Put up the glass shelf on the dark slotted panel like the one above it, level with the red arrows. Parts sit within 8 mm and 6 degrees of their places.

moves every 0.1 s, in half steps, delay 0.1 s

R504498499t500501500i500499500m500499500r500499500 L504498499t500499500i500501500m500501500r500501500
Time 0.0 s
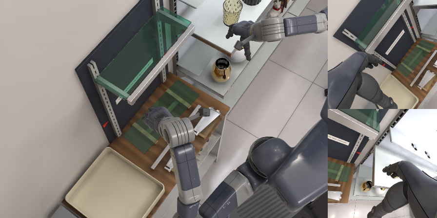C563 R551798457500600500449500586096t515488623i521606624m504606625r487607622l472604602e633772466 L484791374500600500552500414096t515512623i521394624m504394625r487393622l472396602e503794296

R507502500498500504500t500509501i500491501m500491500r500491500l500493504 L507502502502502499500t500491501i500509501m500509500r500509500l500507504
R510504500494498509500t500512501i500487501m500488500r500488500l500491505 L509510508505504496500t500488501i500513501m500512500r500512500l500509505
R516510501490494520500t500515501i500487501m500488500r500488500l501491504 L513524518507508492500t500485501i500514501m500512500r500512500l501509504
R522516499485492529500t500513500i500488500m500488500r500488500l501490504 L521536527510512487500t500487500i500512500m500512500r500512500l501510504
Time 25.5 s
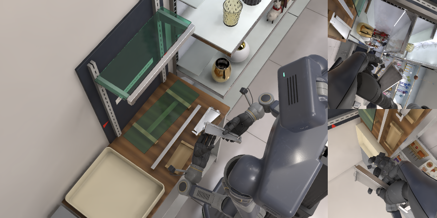C563 R539879409438464430449586500000t516541623i516554625m504550625r488547620l473548608e635860385 L525881400554428544504450413096t515513623i522395624m504395626r488396622l472396602e559871319

R466498574543516467500t502525488i503482492m501493496r500499500 L447520440463482508500
R464498575543516467500 L445518437462482506500
R463498573545516466500 L451514442465482507500e517494492
R463498571543516465500t499525488i498483492r501497499 L458512451469484506500
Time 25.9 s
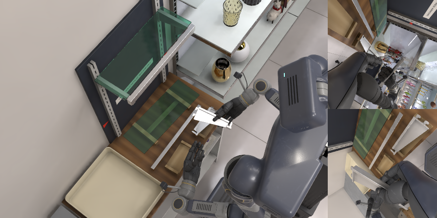C563 R532881424427500432471591531000t518541624i522553625m504551625r488548621l473548608e631864391 L514885389551445567517431430096t515513623i522395624m504394625r488394622l472396602e564869319

R463498571542516466500 L469510466478488504500
R463500571543516467500 L480506477485492504500
R462502572545516466500 L492502489
R462500572543516465500t497525488r500496498
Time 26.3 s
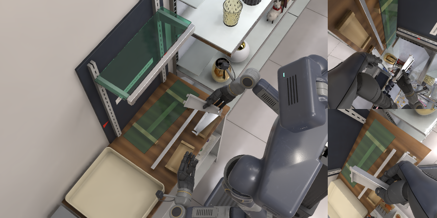C563 R522882443426545450503576565000t518541624i523553625m504550625r488548621l473548608e616872408 L507888382546459578524421444096t515513623i522395624m504394625r488394622l472396602e566869318

R463500571543516465500
R462502569543516465500
R461502567545516466500m500494497r501495498
R461502567545516466500
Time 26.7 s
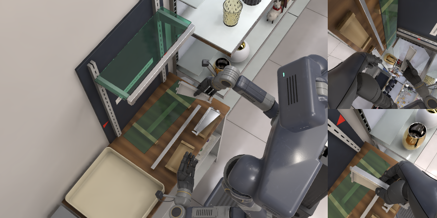C563 R513884460438576479529547584000t518541624i523553625m504550625r487547621l473548608e599873421 L507888383546458578524421444096t515513623i522395624m504394625r488394622l472396602e566869318

R461504567543516465500
R459504566542514466500
R463504561540512470500t496525488r502494497
R468504554535512473500
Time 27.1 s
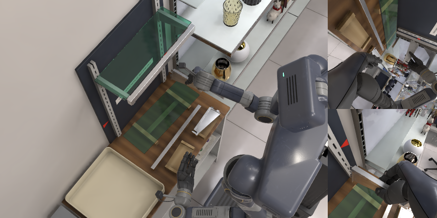C563 R505885474457590508545513589000t518541624i523553625m504550625r487547621l473548608e586870427 L507888382546458578524421443096t515513623i522395624m504394625r488394622l472396602e566869318

R479504538526510481500
R487502522517506490500
R496500511509502496500
hold
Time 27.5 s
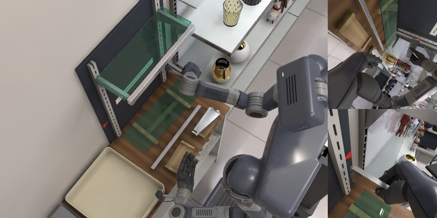C563 R501886483471592527550491586000t518540624i523553625m504550625r488547621l473548608e576866431 L507888382546458578524421443096t515513623i522395624m504394625r488394622l472396602e566869318

Rt495525488i496483492r501495497
hold
hold
hold
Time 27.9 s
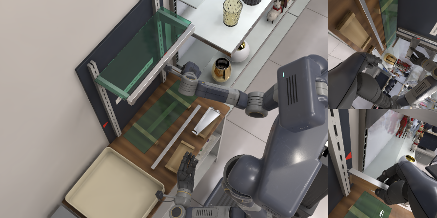C563 R501886483471592527550491586000t518538624i528551625m504550625r488548622l473548608e576866431 L507888382546458578524421443096t515513623i522395624m504394625r488394622l472396602e566869318

hold
R504498499
Rt495527487i492485492m501496497r501493496l501500500
hold
hold
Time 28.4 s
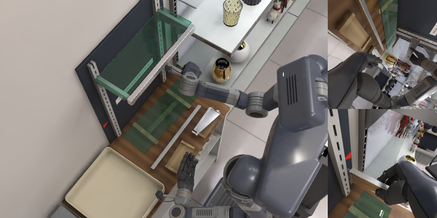C563 R501886483470592527550491586000t516539624i523552625m505550624r489547621l474548608e576866431 L507888382546458578524421443096t515513623i522395624m504394625r488394622l472396602e566869318

hold
Rt498526488m500496499r500495497l499505500
hold
Rr501495497l499505500
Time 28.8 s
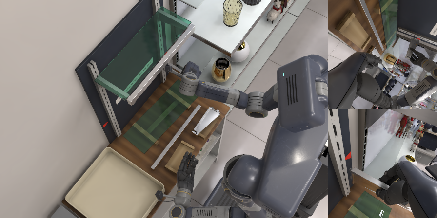C563 R501886483471592527550491586000t515539624i522552625m505550625r487547621l473552608e576866431 L507888382546458578524421443096t515513623i522395624m504394625r488394622l472396602e566869318

Rl501501499
Ri497484492m500495498
Rl501499499
hold
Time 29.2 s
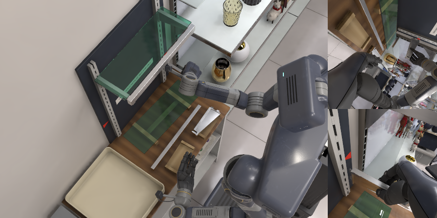C563 R501886483470592527550491586000t515539624i524552625m505550625r488548621l474553607e576866431 L507888382546458578524421443096t515513623i522395624m504394625r488394622l472396602e566869318

hold
hold
R498498504499500498500
R494498509497500500500
R493500510
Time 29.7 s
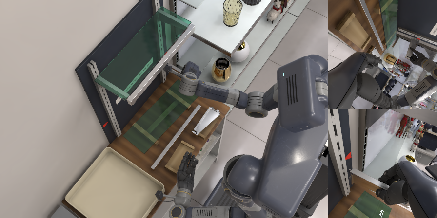C563 R501886483471592526550491586000t515539624i524552625m505550625r488548621l474553607e575866432 L507888382546458578524421443096t515513623i522395624m504394625r488394622l472396602e566869318

R493500510498500501500
R494500509
R495498506
R496496505
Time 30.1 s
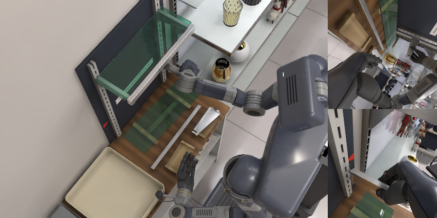C563 R499887486471592525550493586000t515539624i524552625m505550625r488548621l474553607e574865432 L507888382546458578524421443096t515513623i522395624m504394625r488394622l472396602e566869318

R499496506
R499498506
hold
R499498498
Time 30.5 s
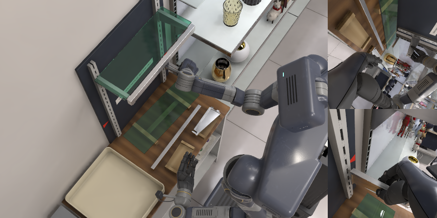C563 R498887487471592525550493586000t515539624i524552625m505550625r488548621l474553607e573864433 L507888382546458578524421443096t515513623i522395624m504394625r488394622l472396602e566869318

R498498497
R496498495
R498498494
R502498499
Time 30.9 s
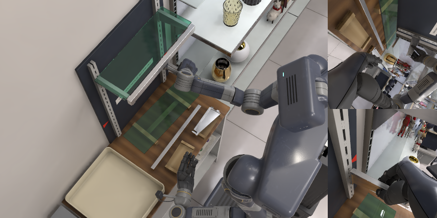C563 R497887486471592525550493586000t515539624i524552625m505550625r488548621l474553607e572864433 L507888382546458578524421443096t515513623i522395624m504394625r488394622l472396602e566869318

R504498502
R504498505
R504498505
R503498500
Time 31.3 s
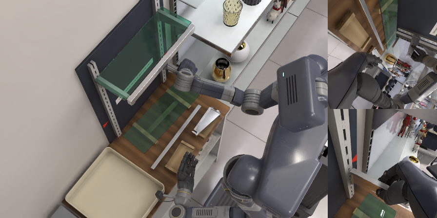C563 R497887487471592525550493586000t515539624i524552625m505550625r488548621l474553607e572864433 L507888382546458578524421443096t515513623i522395624m504394625r488394622l472396602e566869318

R500498497
R499498498
R497496500
R495496504
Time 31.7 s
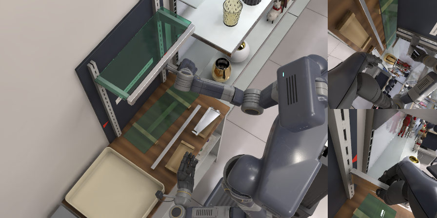C563 R497887487471592525550493586000t515539624i524552625m505550625r488548621l474553607e572863433 L507888382546458578524421443096t515513623i522395624m504394625r488394622l472396602e566869318

R494498505
R495500504
R498502501
R501504502
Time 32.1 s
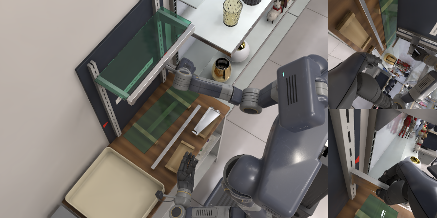C563 R495887488471592525550493586000t515539624i524552625m505550625r488548621l474553607e571863434 L507888382546458578524421443096t515513623i522395624m504394625r488394622l472396602e566869318

R501508502
R501510502
R500510500
R500506500
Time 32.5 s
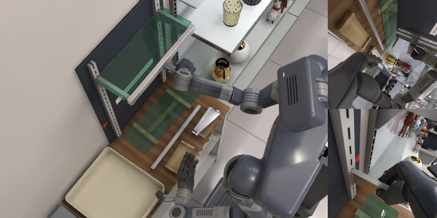C563 R495889488471592525550493586000t515539624i524552625m505550625r488548621l474553607e571863434 L507888382546458578524421443096t515513623i522395624m504394625r488394622l472396602e566869318

hold
hold
R500500500498500501500t498520492i497488495m500496499r501496498 Lt500496501i499507501m500504500r500504500l500502502
Rt499507498i499496499m500499500r500499499 Lt500488502i499516501m500512500r500512500l500508505
R500498500500500500500t500499500i500501500m500501500r500501500l500501500 Lt500486501m500512500r500511500
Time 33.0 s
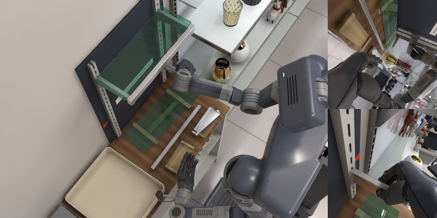C563 R495890488471592524550493586000t515539624i524552625m505550626r489548621l474553607e571863434 L507888382546458578524421443096t515510624i521400625m504396625r488397622l472397603e566869318

Rt500498500i500502500m500502500r500502500l500502500 Lt500487500i500511500m500512500r500511500l501509504
R503492498t500497500i500503500m500503500r500503500l500504500 Lt500490500i500512500m500512500r500511500l501508503
R508484494t500497500i501504500m500504500r500504500l499505500 Lt500488500i500510500m500512500r500511500l500508502
R514472492t500489500i500512500m500509499r500515501l499509502 Lt500494500i500504500m500510500r500511500l500508501
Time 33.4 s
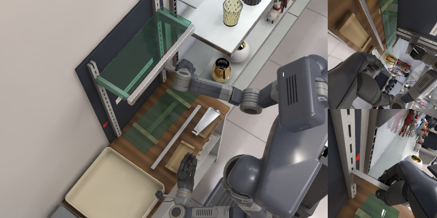C563 R495889488471592524550493586004t515535624i524556625m504553626r488551621l474556607e571863433 L507888383546458578524421443063t515493625i521418626m504413625r488413622l473409608e566869318

R518460487502496499500t500482500i498519500m500515500r500519501l498515502 Lt500496500i500502500m500505500r500505500l500506500
R524458482503488498500t500483499i498517499m500511500l499514501 Lt500497500m500503500r500504500l500506500
R530462477505482496500t500494499i497507499m500511500r499509500l499510500 Lt500497500
R535468473510470493500t500502500i498500500l500505500 Li500502500m500502500
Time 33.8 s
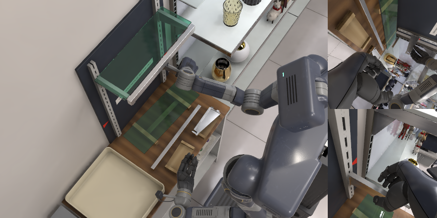C563 R499880485470592524545491589039t515517624i523575625m504567625r488570622l473571609e575865432 L507888382546458578524421443051t515487625i521421625m504421625r488420622l472418609e566869318

R538476471513460490500i499497501 Lt500492499i500505499m500503499
R541480469513456490500 Lt500499500i501500500m500500499
R543482467514454492500i500499500 Lm500499500
R543482467516454491500
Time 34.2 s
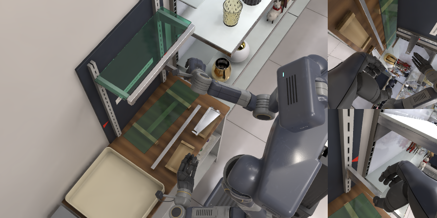C563 R508875478469592523515480597037t515521624i521572626m504572625r487573622l473575609e591871427 L507888382546458578524421443045t515483624i521423625m504423625r488421622l472419609e566869318

R542482466514454489500 Li500499500
R542482466514454489500
R540484467513452490500
R539494468513454490500
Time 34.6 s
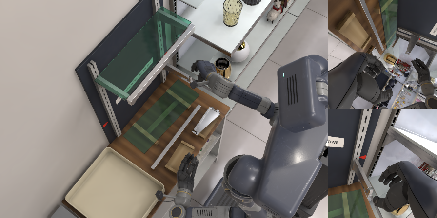C563 R517871470468592522478470593037t515521624i521572625m504573625r487573622l473575609e607873417 L507888382546458578524421443048t515484624i521422625m504422625r488421622l472419609e566869318

R537508469510458490500
R529534468503462488500
R521560469498466487500
R517582470494468485500
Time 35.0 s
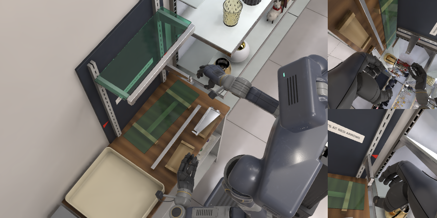C563 R523874464469594518450468581037t515521624i521572625m504573625r487573622l473575609e617872409 L507888382546458578524421443048t515484624i521421625m504422625r488421622l472419609e566869318

R513596470491472484500
R511602472491472484500
R510600470491472484500
R511592472489476486500
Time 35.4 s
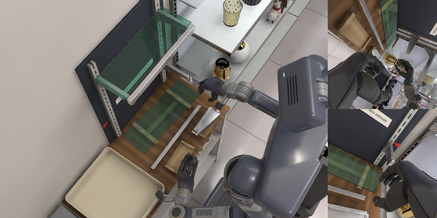C563 R526898456479598504428482567037t515521624i521572625m504573625r487573622l473575609e625869402 L507888382546458578524421443048t515484624i521421625m504422625r488421622l472419609e566869318

R509582476490478487500
R507560482494484489500
R504536489498490494500
R502516493
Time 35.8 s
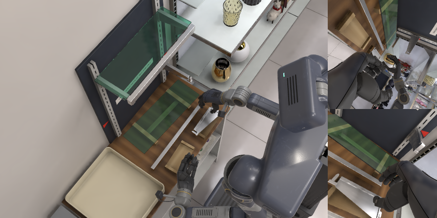C563 R528914451488599496418493556037t515521624i521572625m504573625r487573622l473575609e625869403 L507888382546458578524421443048t515484624i521421625m504422625r488421622l472419609e566869318

hold
hold
hold
Rt500483500i500494501m499493501r500493500
Rt502483502
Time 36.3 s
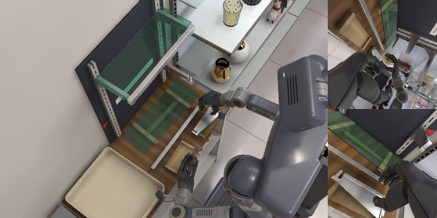C563 R528915450489599496417493555037t515520624i521572625m504572625r487572622l473575609e625869403 L507888382546458578524421443048t515484624i521421625m504422625r488421622l472419609e566869318

Rt502481500i500493500m500493500r500492500
Rt501484499i500494499m500495499
Rt500483497
Rt499486497
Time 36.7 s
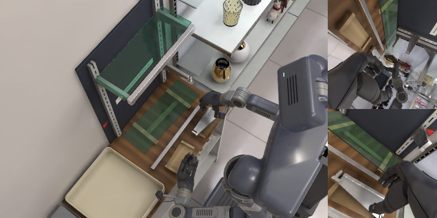C563 R528915451489599496417493555053t517496625i521563626m504563625r487563622l473575609e625869403 L507888382546458578524421443048t515484624i521421625m504422625r488421622l472419609e566869318

Rt499489497
hold
hold
hold
